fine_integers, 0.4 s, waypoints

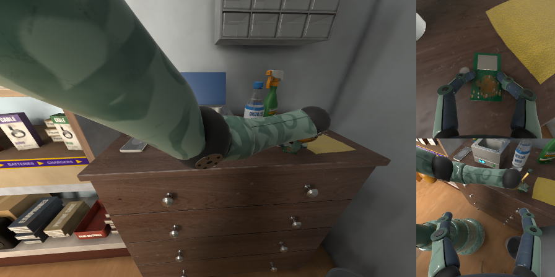R 341 -60 247, 12 76 -64, 98 -19 -4, 83, tips 0 -50 96, 0 49 97. L 564 114 9, 65 22 -73, 31 -95 0, 27, tips 0 20 96, 0 -18 96. Camera 102 59 243, 67 58 -47, 66 -76 0
34100,-5964,24720,-18809,-15233,-8395,8320,0,-4950,9645,0,4899,9687,56441,11401,923,-27785,-4437,-11007,2695,0,1983,9608,0,-1803,9622

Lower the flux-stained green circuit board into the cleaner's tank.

34087,-5929,24729,-18821,-15239,-8378,8320,0,-4950,9645,0,4898,9687,55153,12310,3252,-27715,-4512,-10898,1234,0,295,9009,0,509,8643
